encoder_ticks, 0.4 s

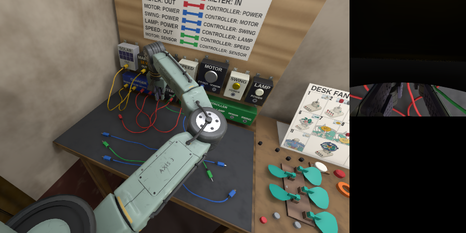R joints 30 102 -81 83 89 -91 52, 844 119 58, 25 0 -97, 2 -100 0, 12. Torso joints 580. Base. Camera 251 -152 523, 70 22 -68, 36 -93 8
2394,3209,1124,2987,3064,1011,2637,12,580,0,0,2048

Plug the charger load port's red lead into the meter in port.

2396,3208,1124,2990,3062,1012,2642,26,580,0,0,2048
